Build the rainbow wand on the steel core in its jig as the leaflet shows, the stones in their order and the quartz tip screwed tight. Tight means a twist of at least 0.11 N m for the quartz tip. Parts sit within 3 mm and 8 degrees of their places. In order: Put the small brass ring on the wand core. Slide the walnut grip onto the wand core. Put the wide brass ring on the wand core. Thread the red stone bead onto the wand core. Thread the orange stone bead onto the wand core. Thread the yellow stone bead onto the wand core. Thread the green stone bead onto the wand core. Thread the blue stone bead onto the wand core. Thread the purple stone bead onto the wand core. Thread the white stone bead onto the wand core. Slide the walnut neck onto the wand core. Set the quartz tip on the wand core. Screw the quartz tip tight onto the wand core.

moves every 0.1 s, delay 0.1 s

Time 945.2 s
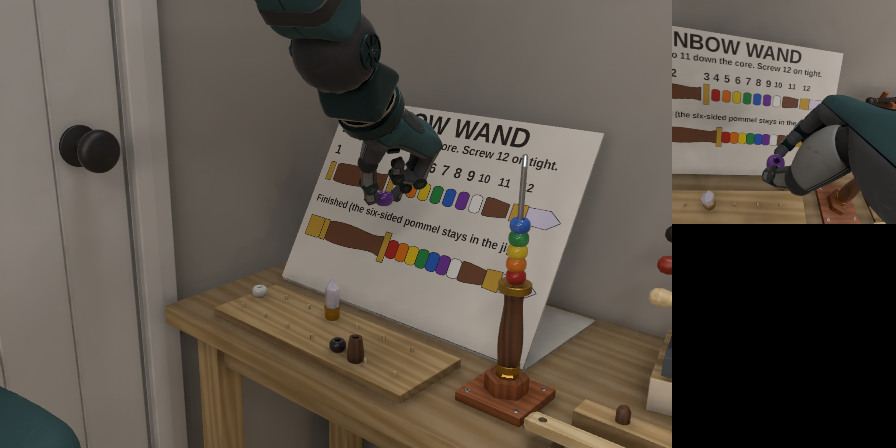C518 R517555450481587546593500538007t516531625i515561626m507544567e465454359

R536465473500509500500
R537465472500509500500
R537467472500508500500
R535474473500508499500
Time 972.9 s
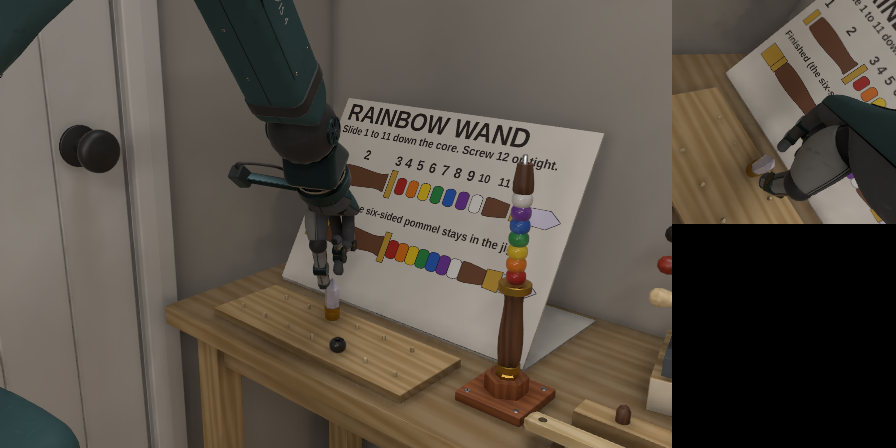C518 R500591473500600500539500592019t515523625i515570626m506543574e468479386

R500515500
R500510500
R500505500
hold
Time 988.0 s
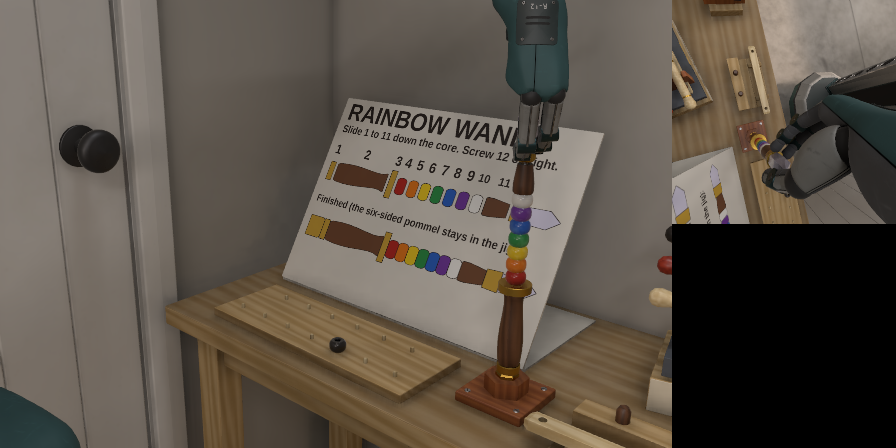C518 R548534426515580559481560423021t515529624i524563625m506566625e479460358

R499500501500517500500
Rt501512497i499495498m500492497
Rt500509498i500497499m500493498
Rt500508498m500494498
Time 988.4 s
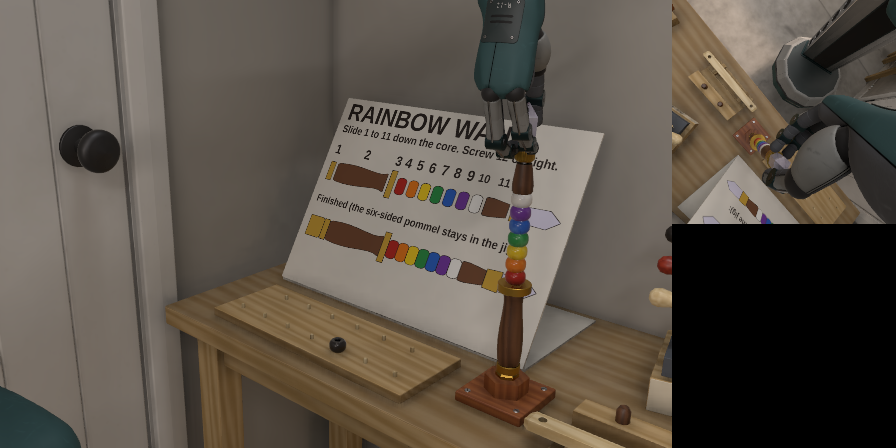C518 R548534426534580549455560434021t515529624i524563625m506566625e478461359

Rt500503499i500499500m500498499
Rt500499500i500501500m500501500
Rt500498500i499503500m500503500
Rt500496500i499505500m500505500
Rt500492500i500510500m500509500
Ri500509500m500505500
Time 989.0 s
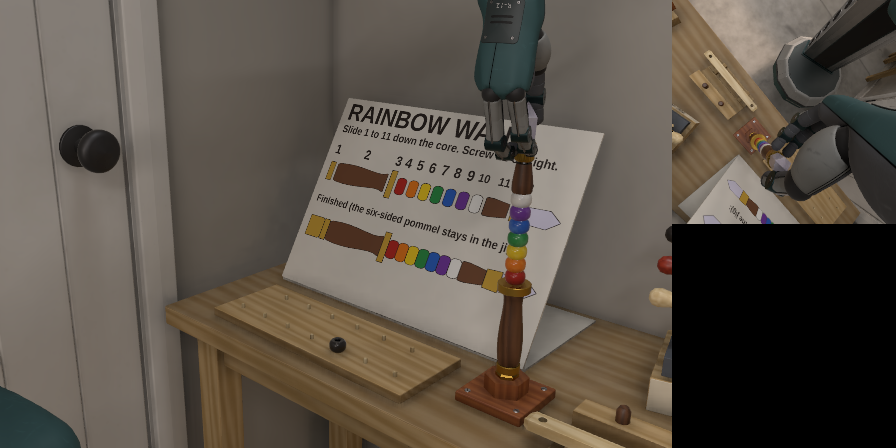C518 R548534427534580550455560434029t515525624i523567625m506570625e478461359

Rt500496500i500505500
R500500500500499500500i500501500m501500500
R502500499500481500500
R505500498500458500500
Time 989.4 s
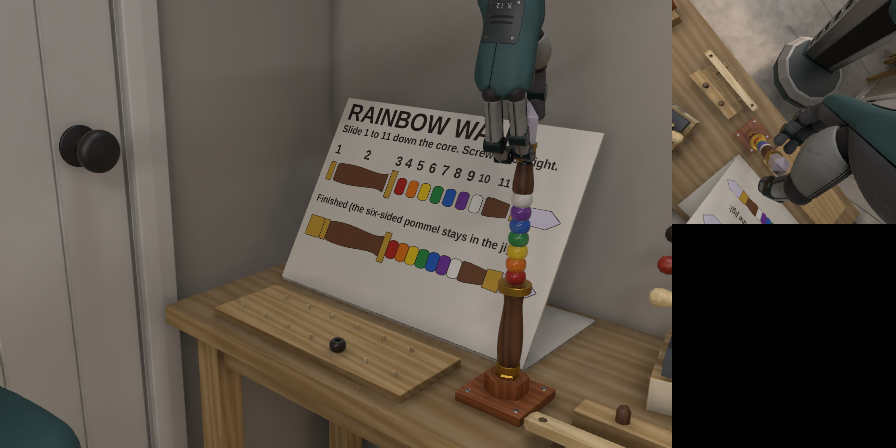C518 R548534427532580551457560433040t515519624i523574625m506574625e478461359

R507500498500445500500
R507500500500442500500
R507500502500441500500
R507500503500441500500
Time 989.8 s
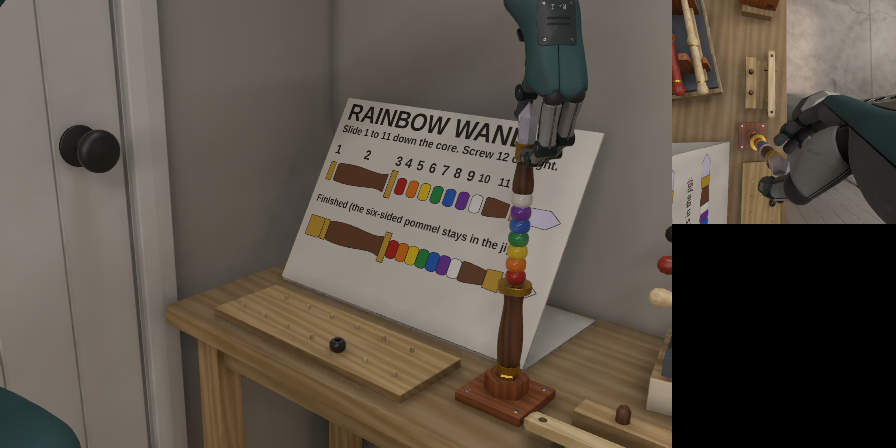C518 R549534427487580559517560422040t515519624i524574625m507574625e481462358

R506500503500441500500
R504500505501441500500
R503500506501442500500
R502500506500442500500
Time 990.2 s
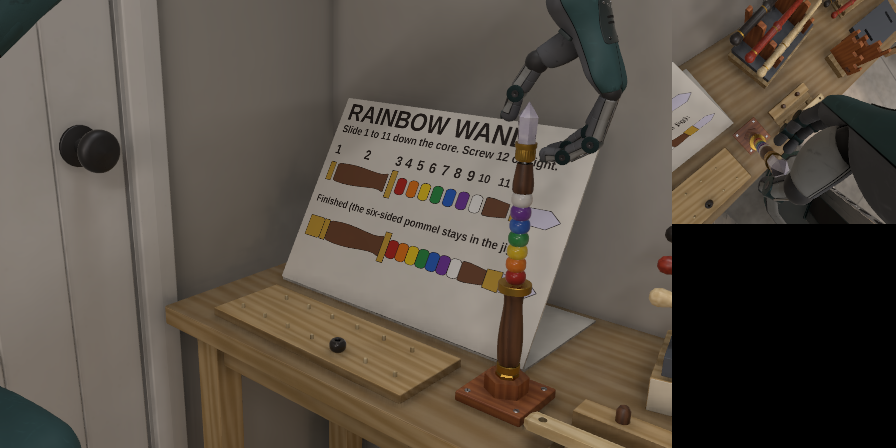C518 R549534427447580529570560461040t515519624i524574625m507574625e487468361

R501500507500441500500
R500500507501441500500
R498501507501441500500
R496500506500441500500
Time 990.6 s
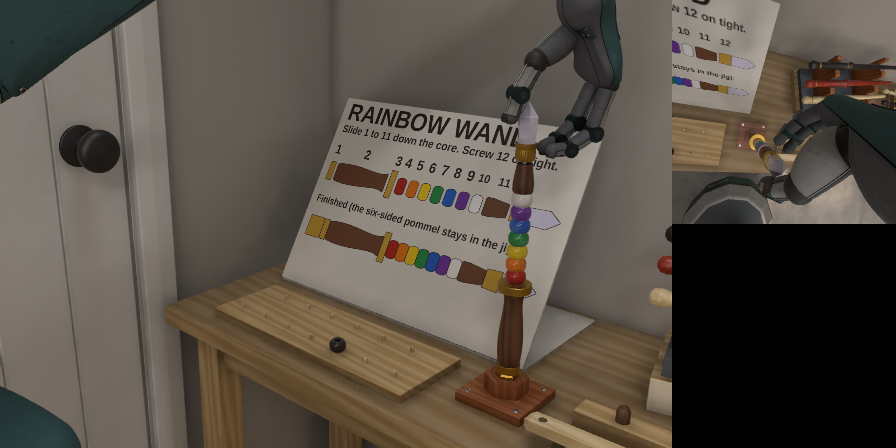C518 R550534428446580474572560535040t515519624i524574625m507574625e493479369

R495500505500441500500
R494500504500441500500
R493500503500441500500
R493500501500441500500
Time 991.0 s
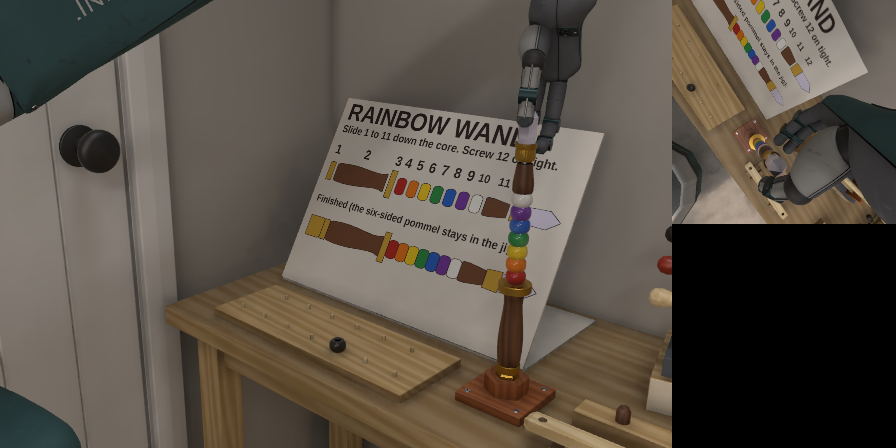C518 R549534429478580444529560574040t515519624i524574625m507574625e493483372

R493500499500442500500
R493500498500441500500
R494500497500441500500
R494499496500441500500
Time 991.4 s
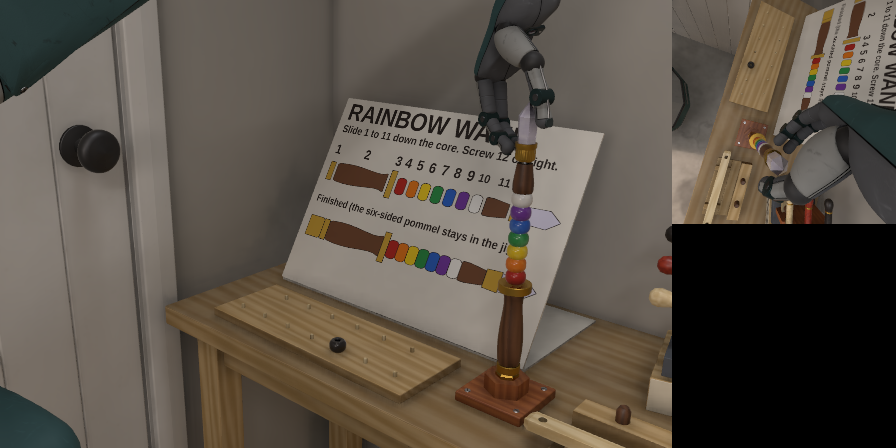C518 R548535429528580447464560571040t515519624i524574625m507574625e488478372

R495499494500442500500
R496499494500441500500
R498500493499441500500
R500500493499441500500
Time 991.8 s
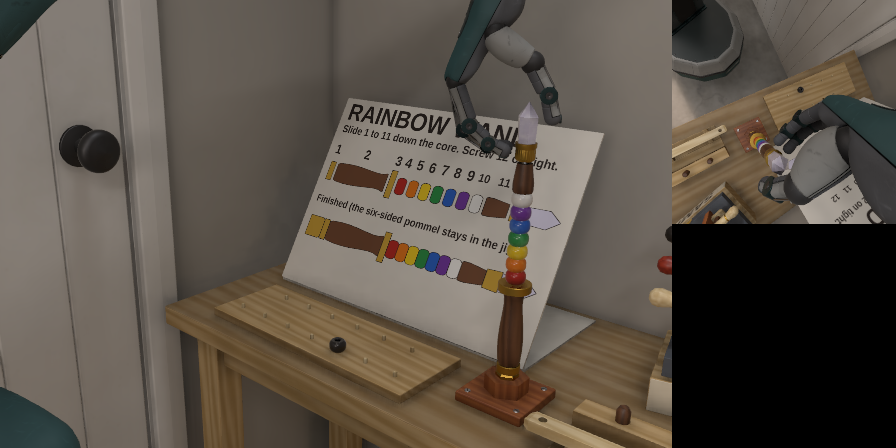C518 R547534428559580486423560520040t515519624i524574625m507574625e482469368

R501500493500441500500
R502500494500443500500
R502500496499461500500
R501500499499483500500
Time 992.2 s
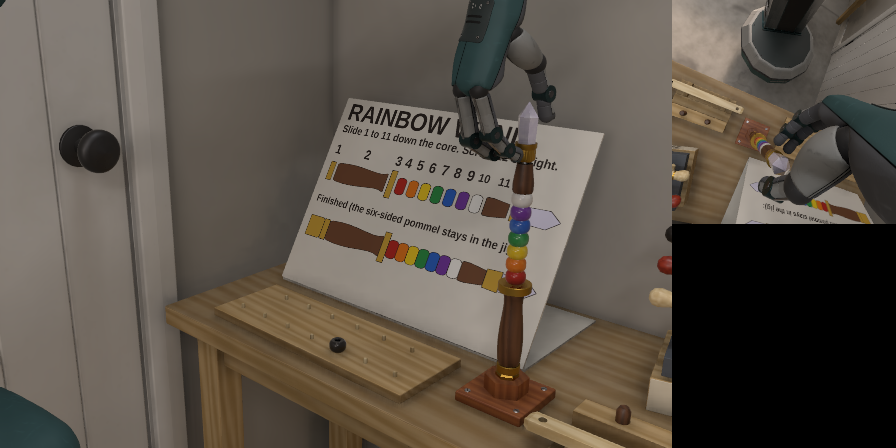C518 R547534427551580532433561458040t515519624i524574625m507574625e478462362

R500500500500496500500
R500499500
Rt500503500i500497500m500497500
Rt500505500i500496500m500495500
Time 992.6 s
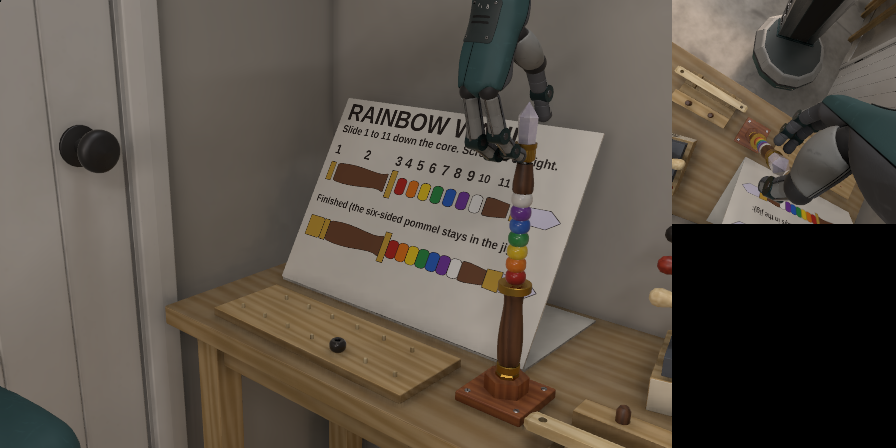C518 R547534427548580536436560452039t515520624i524574625m507574625e478461361

Ri500496500
Rt500504500i500496500m500495500
Rt500504500i500496500m500496500
Ri500496500m500496500
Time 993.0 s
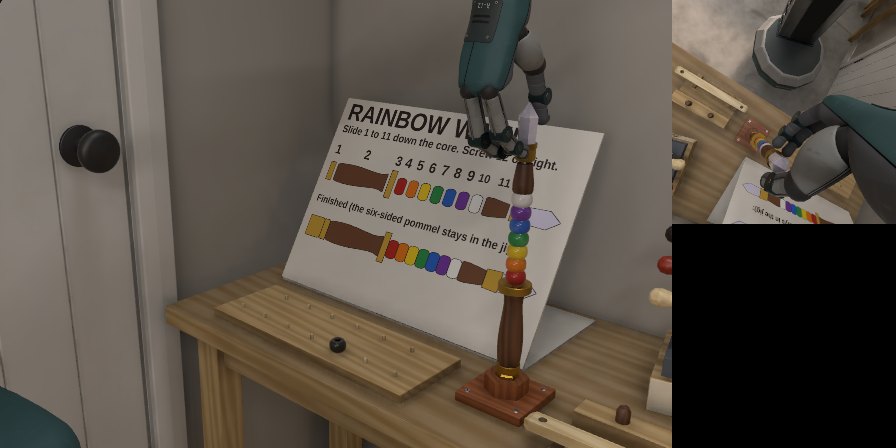C518 R548534427549580536436560453029t515525624i524569625m507568625e478461361

Rt500504500i500496500m500495500
Rt500499500i500496500m500501500
Ri500495500m500501500
Rt500503499i500499500m500498499
Rt501510498i500498499m500495499
hold
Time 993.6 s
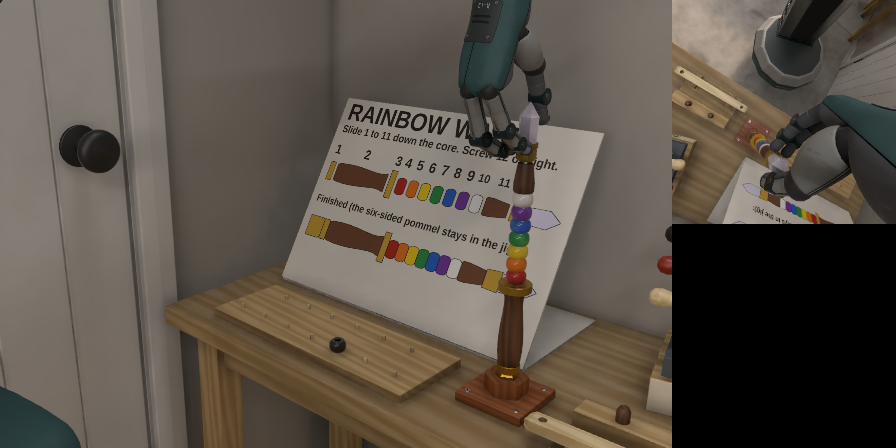C518 R548534427548580536436560453025t515526624i524565626m507566625e478461361

R500500500500501500500t501510498i499497499m499495499
R499500502500519500500t501510498i499496499m499494498
R498500505500542500500t501512498i499495499m499493498
R498501507500555500500t501512497i499494498
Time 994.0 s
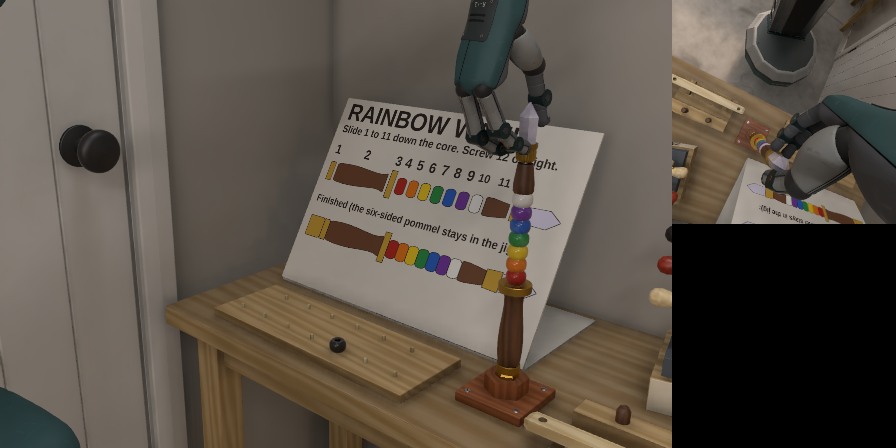C518 R547534427554580526428560465023t515527624i524565625m506566625e478462362

R499501508500558500500t501512497m500492497
R501501507500559500500t501513496i499493498
R503501507500559499500t501515496m500492497
R504501506500559499500
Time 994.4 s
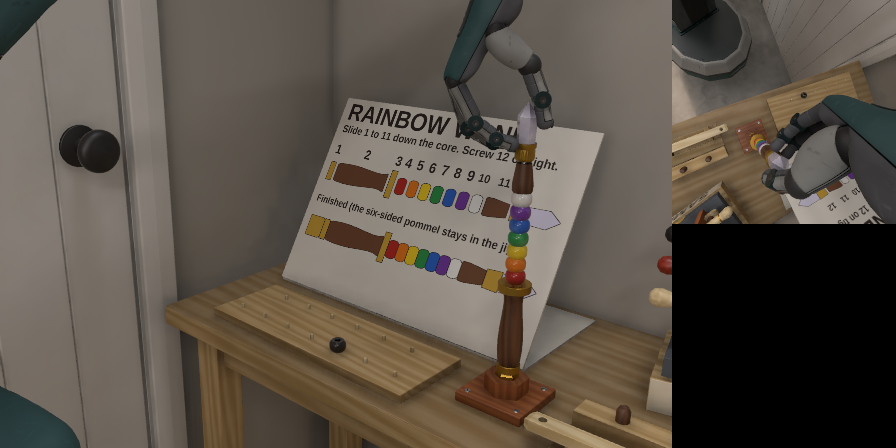C518 R547534428553580471429560537022t515528624i524564625m506566625e483471369

R505500505500559499500
R507500503500559499500
R508500502500559499500
R507501500500559499500
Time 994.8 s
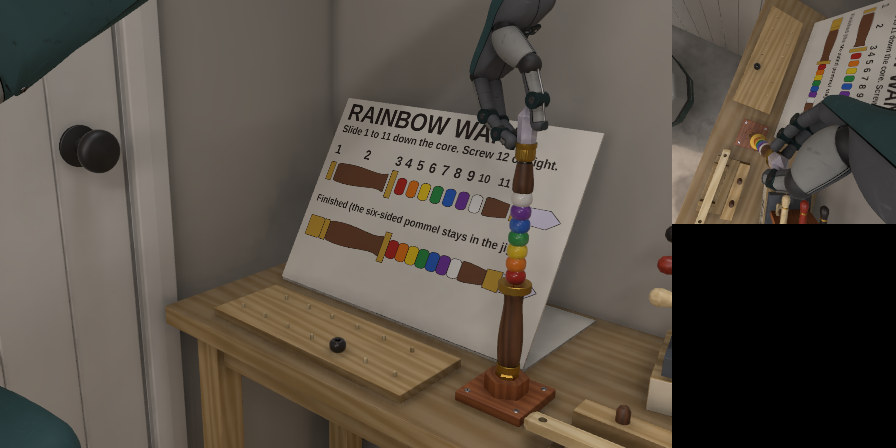C518 R548534429520580443473560575022t515528624i524564625m506566625e488478373

R507501499500559500500
R507500498500559500500
R507501497500559500500
R505501495500559500500
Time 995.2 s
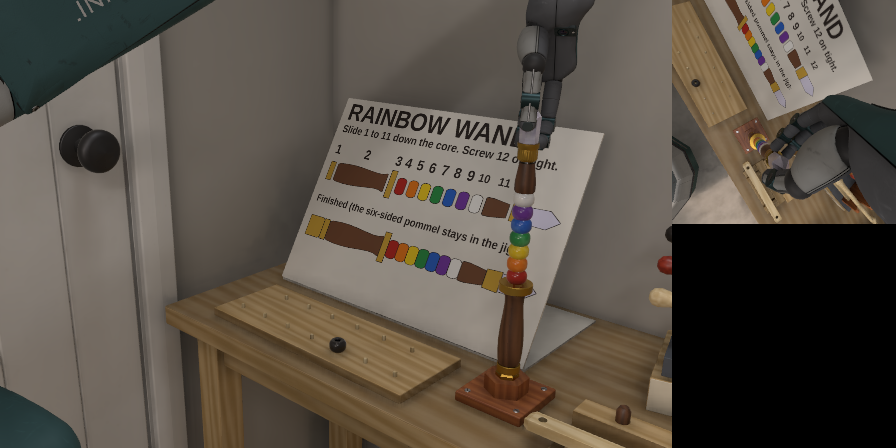C518 R549534429465580451546560565022t515528624i524564625m506565625e493483372

R504500494500559500500
R503500494500559500500
R502501493500559500500
R500500493500559500500
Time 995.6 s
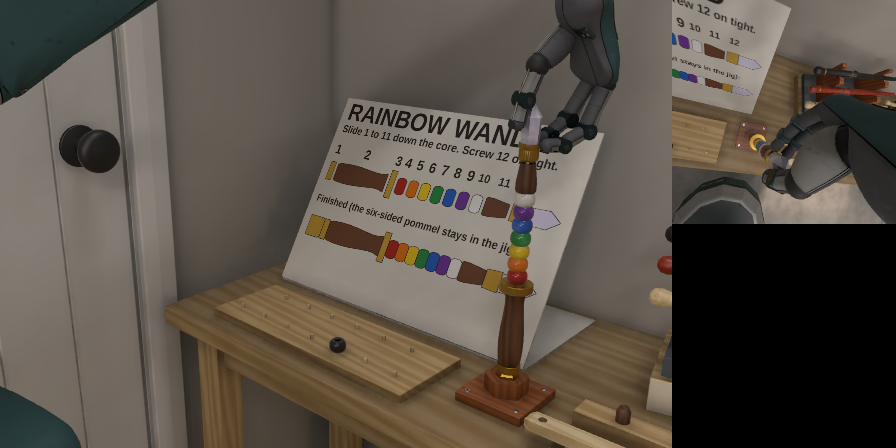C518 R550534428441580488578560516021t515528624i524564625m506565625e492478367

R498500493500559501500
R497500494500559501500
R496500494500559501500
R495500495500559501500
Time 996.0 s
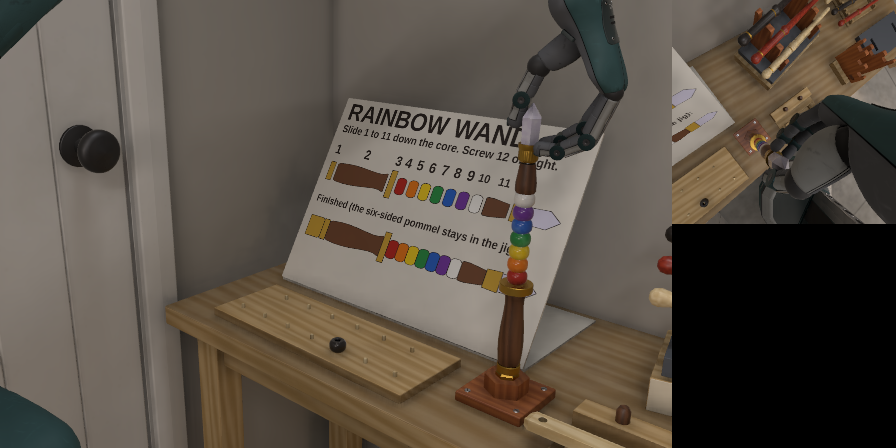C518 R549534427456580541558560446022t515528624i524564625m506565625e486466360

R494500497500559500500
R493500498500558500500
R492500499500558501500
R493501501500559501500
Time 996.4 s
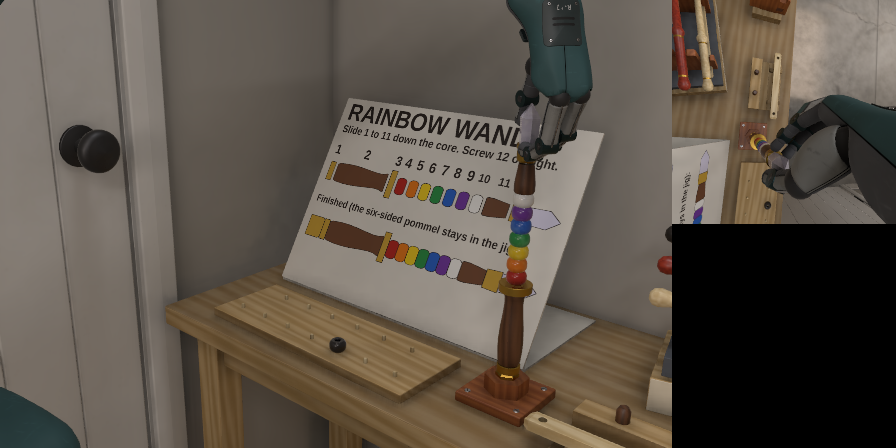C518 R548534426496580560506560421022t515528624i524564625m506565625e481462358

R494501503500558500500
R496500503500540500500
R499500501500517500500
Rt500514496
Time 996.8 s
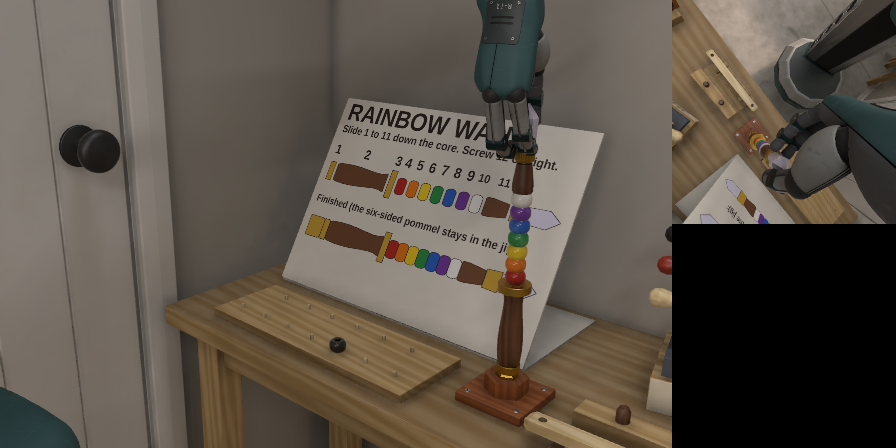C518 R547534427534580550455560434022t515528624i524564625m506565625e478461359

hold
Rt500513496
Rt500506499i499497499m500496499
Rt500499500i500501500m500501500
Rt500498500i500502500m500503500
Rt500496500i500504500m500505500
Rt500493500i500509500m500508500
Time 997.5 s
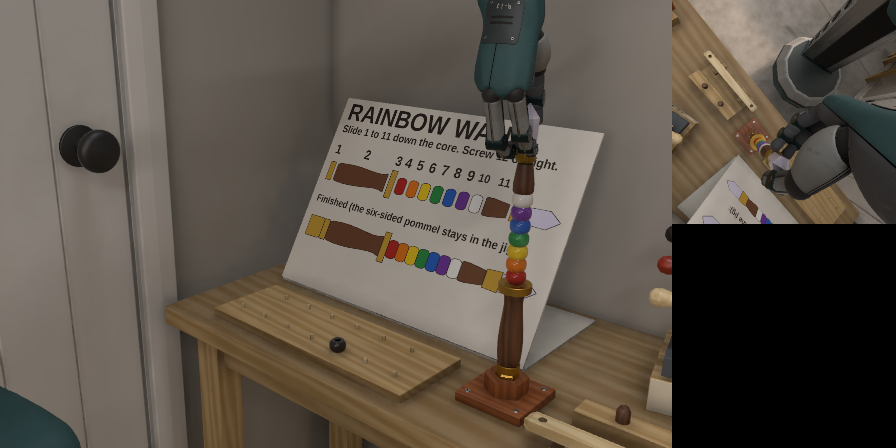C518 R548534427534580550455560434025t515526624i524565625m506567625e478461359

Rt501493500i500509500
Rt501496500i500505500
hold
R502500499500486500500
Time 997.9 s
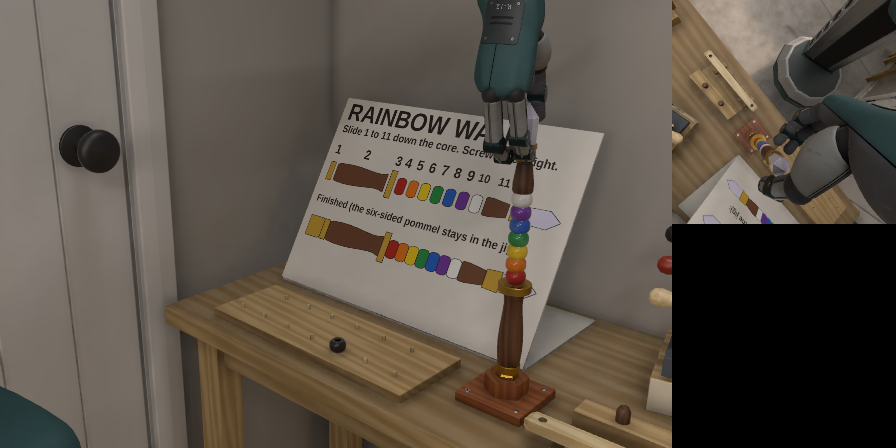C518 R548534427534580550455560434040t515520624i524574625m506574625e478461359

R504500499500463500500
R506500498500447500500
R507500499500442500500
R507500501500441500500
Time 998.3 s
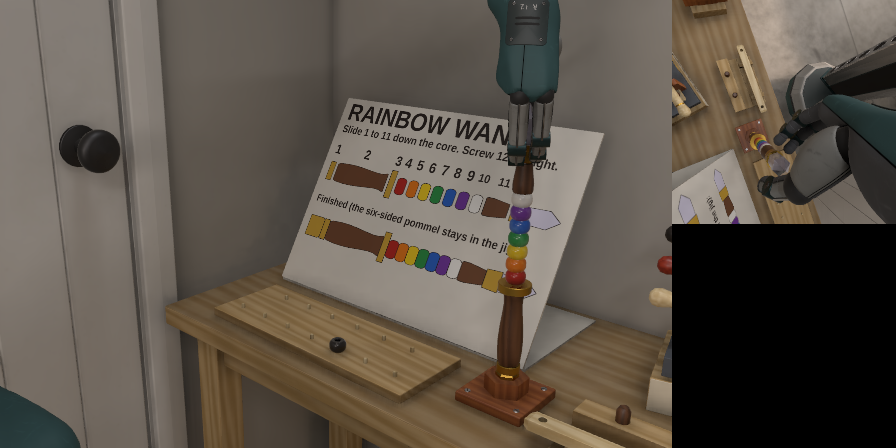C518 R548534427509580559488560421040t515519624i524574625m506574625e480461358

R507500503500441500500
R506501503500441500500
R505500505501441500500
R504500506501441500500
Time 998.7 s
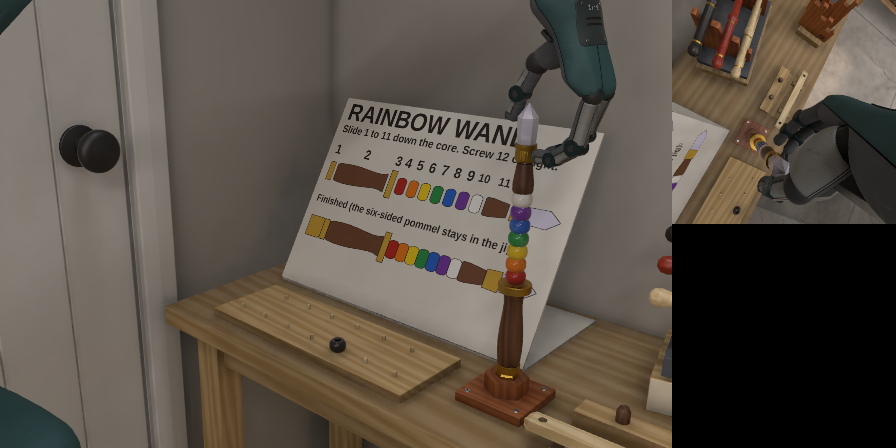C518 R549535427461580546551560439040t515519624i524574625m506575625e485466360

R503500506501441500500
R501500507501441500500
R499500507500441500500
R498500507500441500500
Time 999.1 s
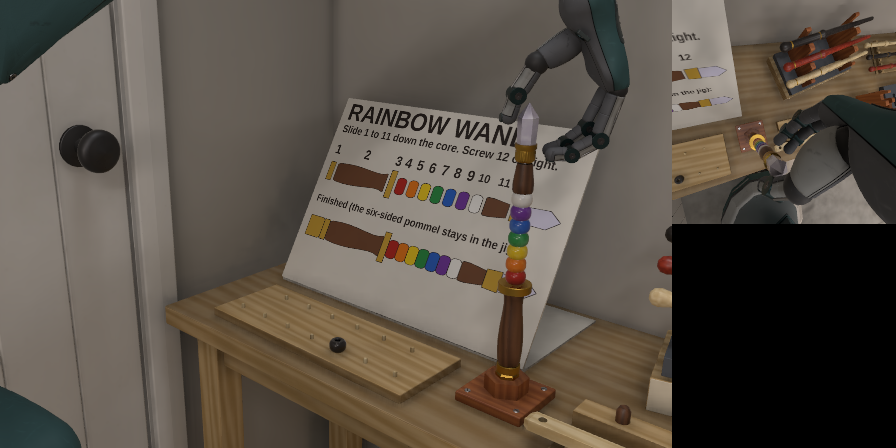C518 R550535428440580501580560498040t515519624i524574625m506575625e491474365

R497500506500441500500
R495500505500441500500
R494500504500442500500
R493500503500442500500
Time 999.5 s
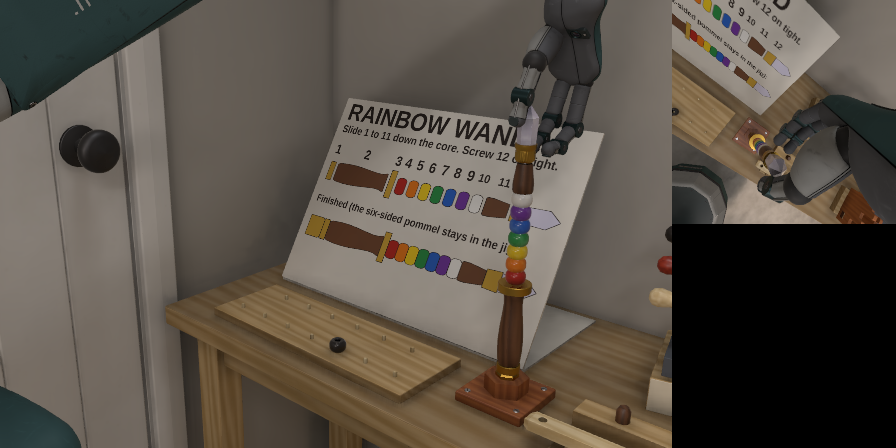C518 R549535428460580455554560559040t515519624i524574625m506575625e493482371

R493500501500441500500
R493500500500441500500
R493500499500441500500
R494500497500441500500
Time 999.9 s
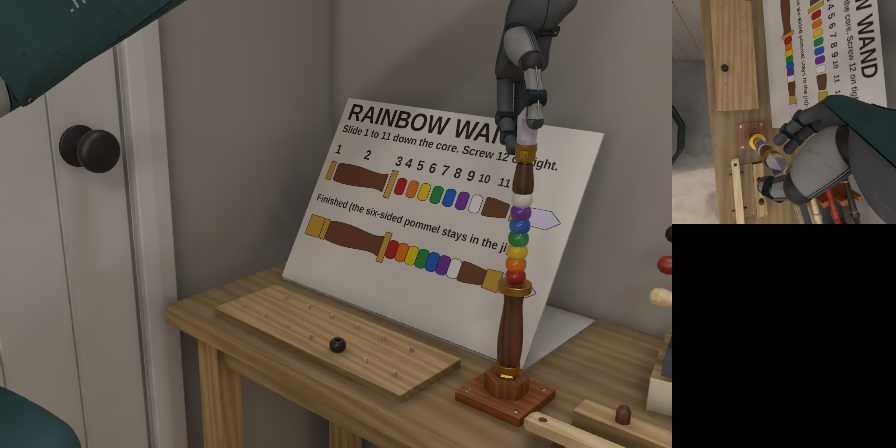C518 R548535429507580440491560579040t515519624i524574625m506575625e490481373

R494499496500441500500
R495499494500442500500
R496499494500441500500
R498500493499441500500
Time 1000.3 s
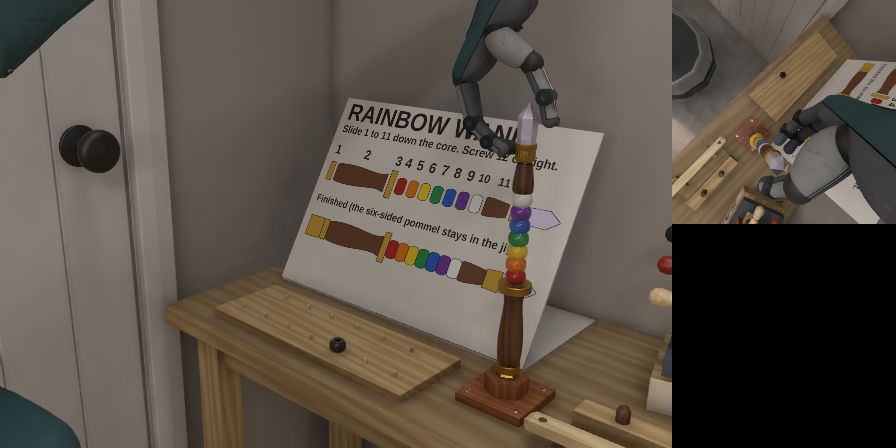C518 R547535428550580466435560546040t515519624i524574625m506575625e483471369

R499500493499441500500
R501500493500441500500
R502499493500442500500
R502500495499456500500
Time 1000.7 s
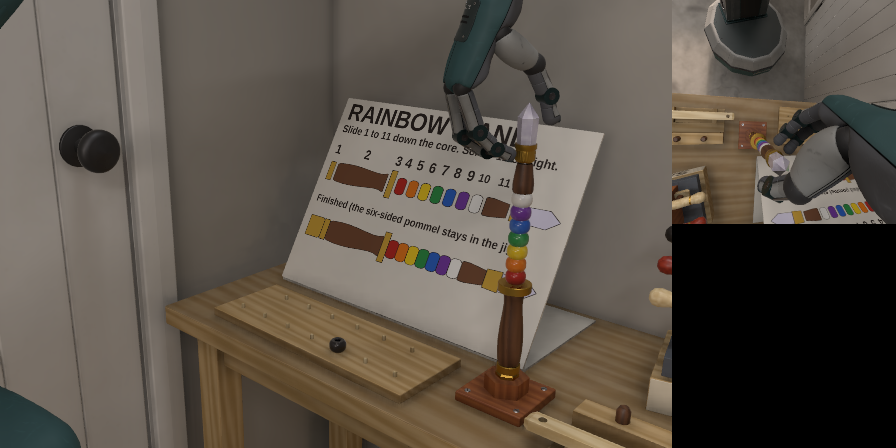C518 R547535427559580515423561481040t515519624i524574625m506575625e479464363

R501500499500479500500
R500500501500495500500
hold
Rt500501500m501499500
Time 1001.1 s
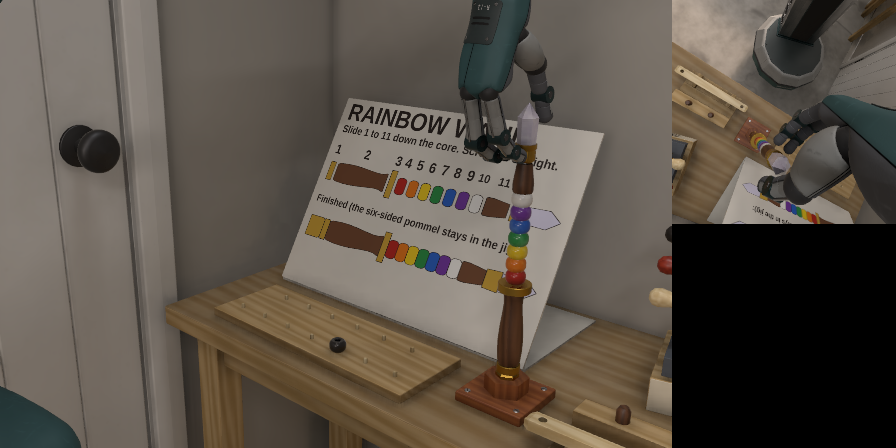C518 R547535427549580536436561452040t515519624i524574625m506575625e478461361

Rt500505500i500496500m501495500
hold
Rt500504500i500496500m500495500
Rt500504500i500496500m500495500
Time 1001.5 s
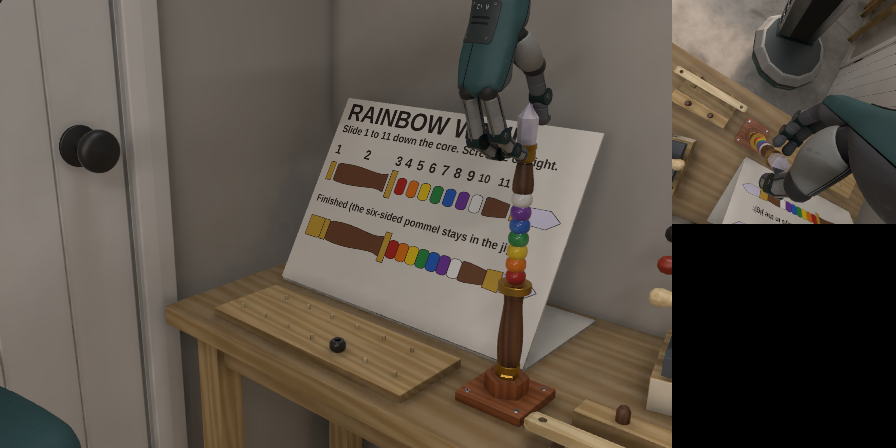C518 R547535427549580536436560453032t516523624i524571625m507570625e478461361

Ri500496500m500495500
Rt499504500i500496500m500495500
Rt499499500i500496500m499500500
Ri500496500m500501500
Rt500499500i500496500
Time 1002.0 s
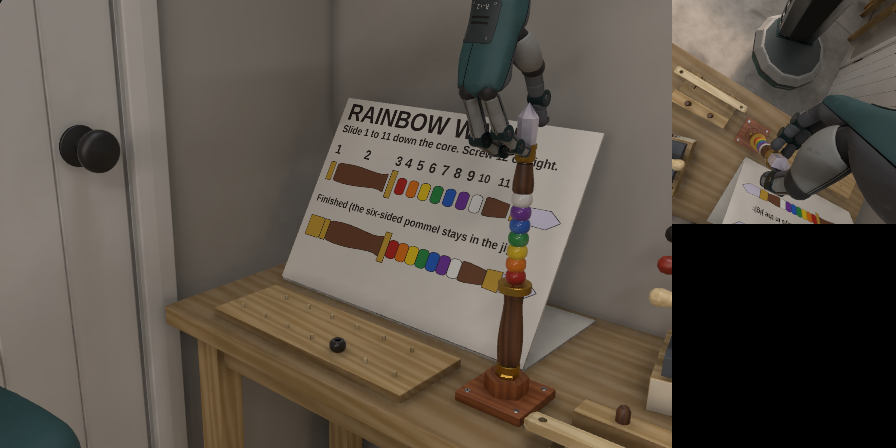C518 R547535427549580536436560453026t515525625i524565625m506567626e478461361

Rt500503500i500501500m500498500
Rt501508499i499499500m500496499
Rt501510498i499499499
R499500501500514500500i499497499m500496498
R499500504500537500500t500509498i500496499m500495498
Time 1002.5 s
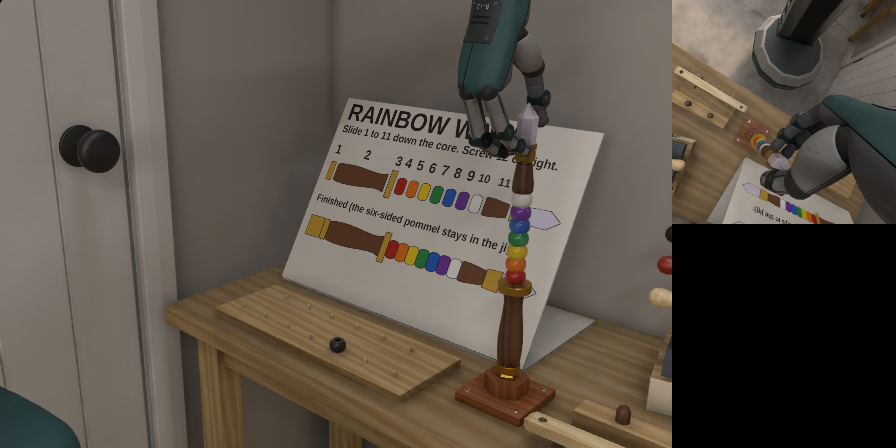C518 R547535427549580536436560453024t516526625i523565625m507566626e478461361

R498500507500553500500t500510498i500495499m499493498
R499500508500559500500
R501501507500559500500t501511498i499495499m499492498
R503501506500559500500t502512497i499495498m500491497
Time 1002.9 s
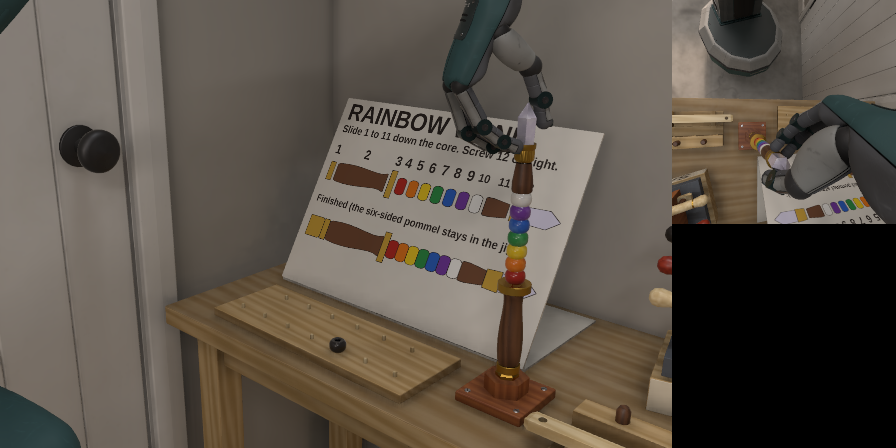C518 R547534428560580498420560502023t515527624i524563625m506567626e480466366

R504501506500559499500t502513497
R505501505500559499500t502515496i499494499m500491497
R506500504500559499500i499495499m500490497
R507500503500559499500
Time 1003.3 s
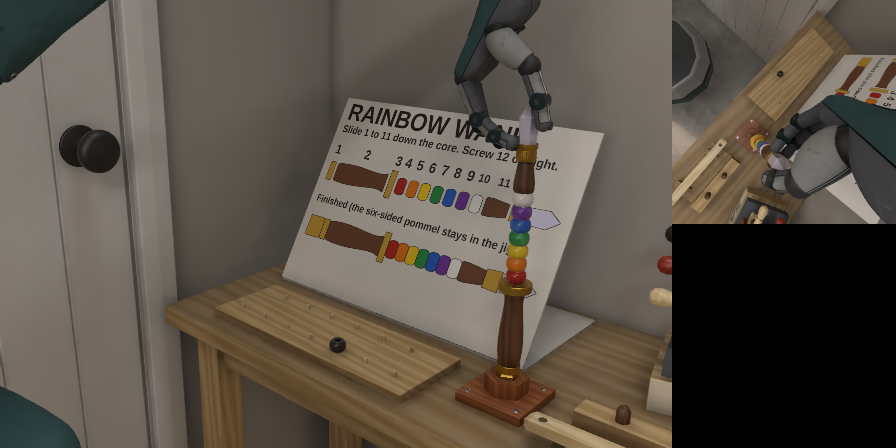C518 R548535429538580453449560561022t515527624i524563625m506566626e486475371

R507501501500559499500i499494498
R507501499500559500500
R507500498500559500500
R507500497500559500500
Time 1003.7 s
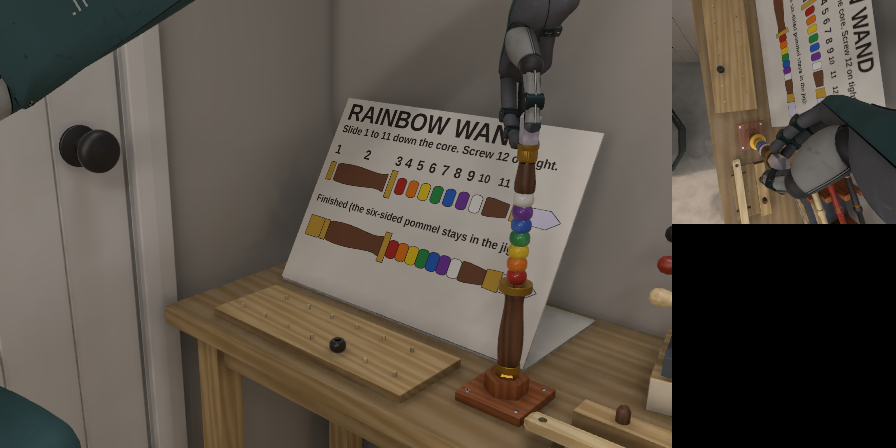C518 R548535429491580441512560579022t515527624i524562625m507566626e491483373

R505500495500559500500
R504500494500559500500
R503500493500559500500
R502501493500558501500
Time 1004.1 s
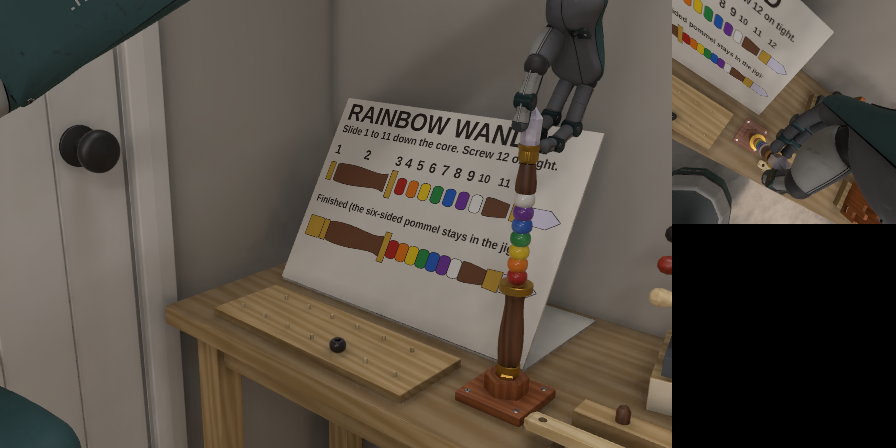C518 R549535428449580468568560543021t515528624i524562625m507566626e493480369

R500501493500558501500
R499500493500559501500
R497500493500559501500
R496500494500559501500
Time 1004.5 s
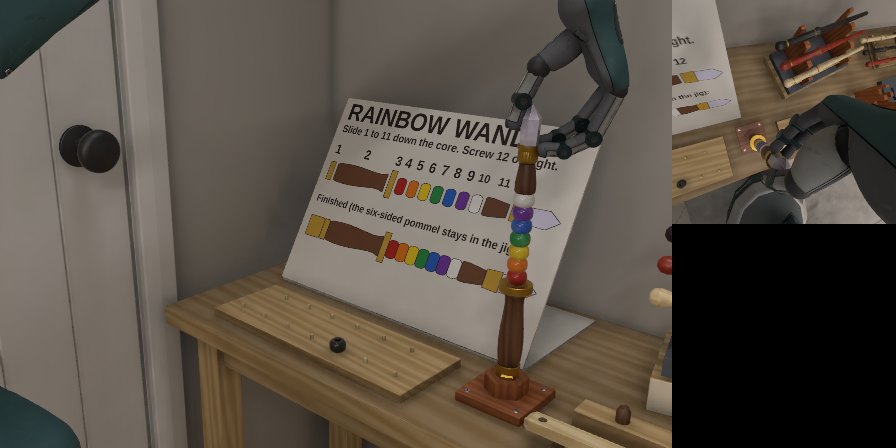C518 R550535427443580517577560478021t515527624i524562625m507566626e489471363

R495500495500559501500
R494500497500559501500
R493500498500559500500
R492500500500559500500
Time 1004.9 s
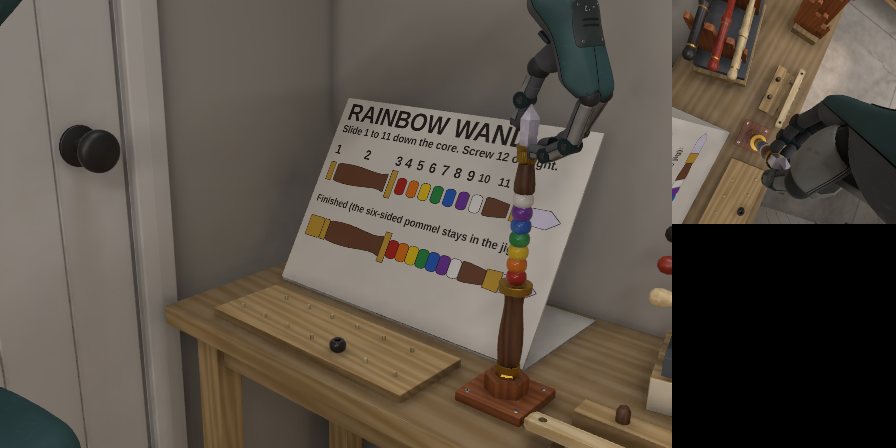C518 R549535426475580555534560428022t515527624i524562625m507566626e483463359

R493501501500559500500
R494501502500558500500
R496500502500544500500
R498500502500522500500
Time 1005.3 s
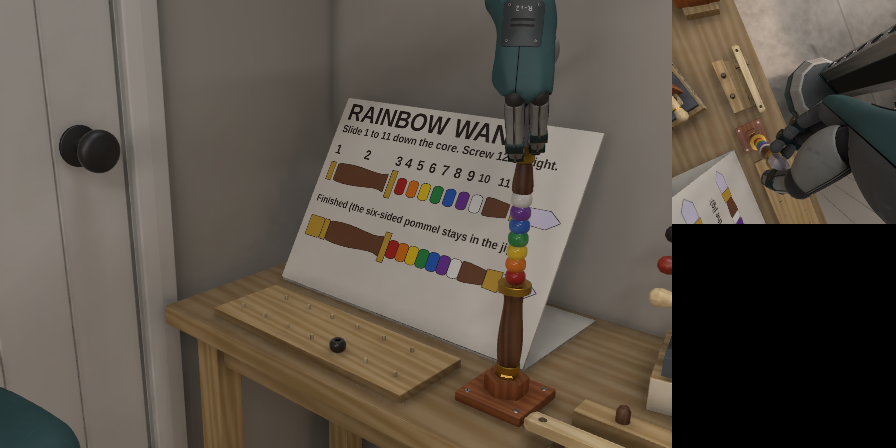C518 R548535426524580555468560427022t515527624i524562625m507566626e478460359

hold
hold
Ri499496499m499490496
Rt501507498i500498499m500495498
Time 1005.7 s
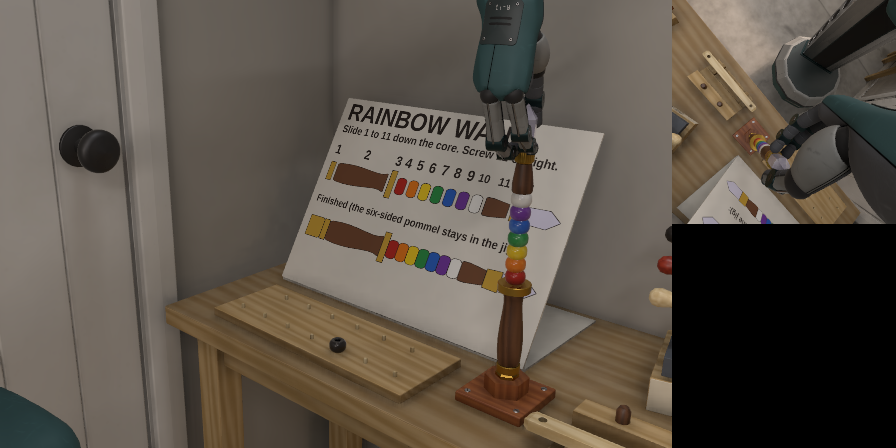C518 R548535427534580549454560434022t515527624i524562625m507566626e478461360

Rt500499500i500501500m500501500
Rt500498500i500502500m500503500
Rt500496500i500504500m500505500
Rt500492500i500510500m500509500
Ri500511501m500506500
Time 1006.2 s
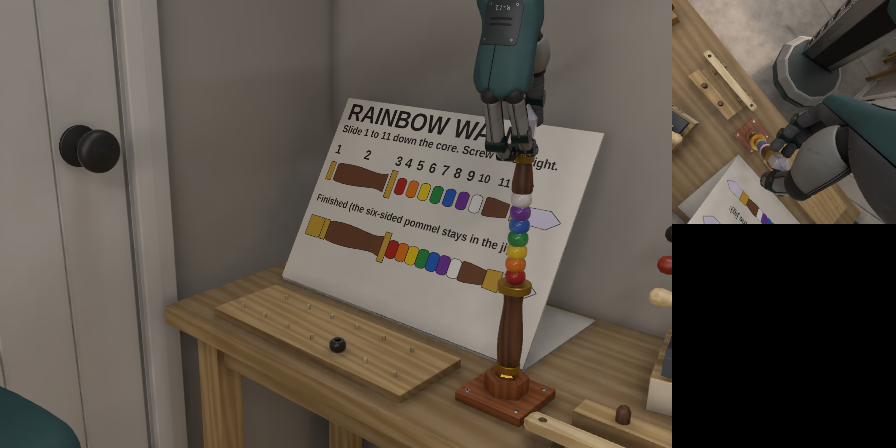C518 R548535427534580550455560434027t515525624i524564625m507569626e478461359

Rt500496500i500507501
hold
R502500499500485500500t500501500
R505500498500462500500
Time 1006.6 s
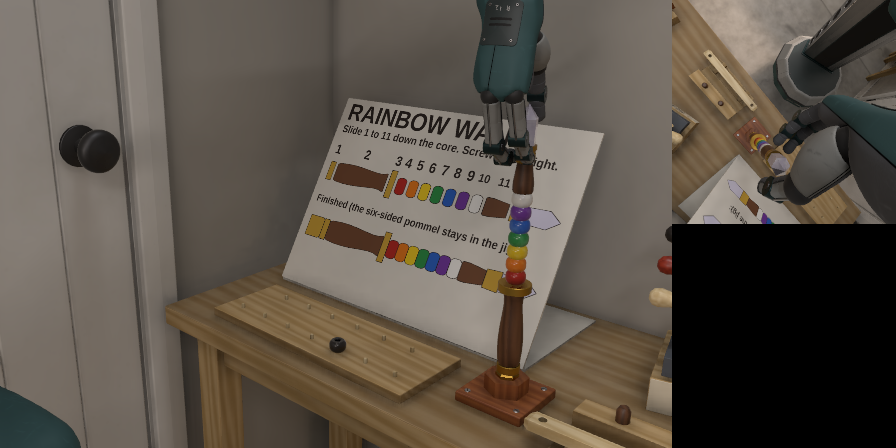C518 R548535427534580550455560434041t515519624i524574626m507575626e478461359

R507500498500447500500m500499500
R507500499500442500500
R507500501500441500500
R507500502500441500500
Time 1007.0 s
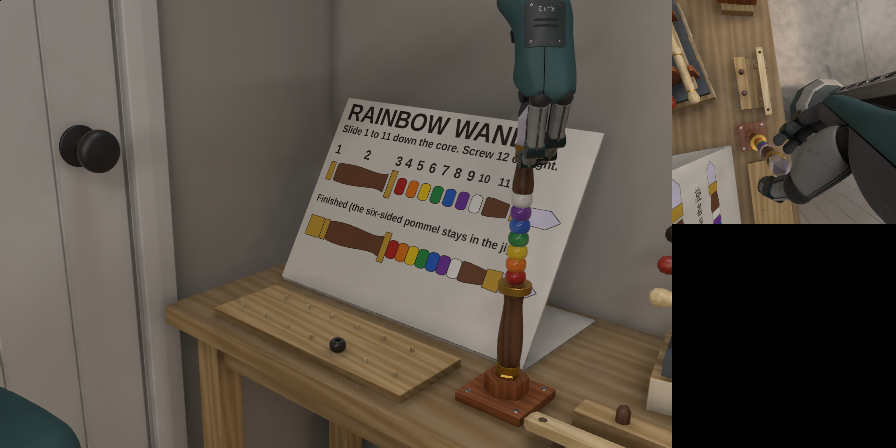C518 R549535426496580560505560420040t515519624i524574626m507574626e481462358

R506501503500441500500
R505500505501441500500
R503500506500441500500
R502500507500441500500
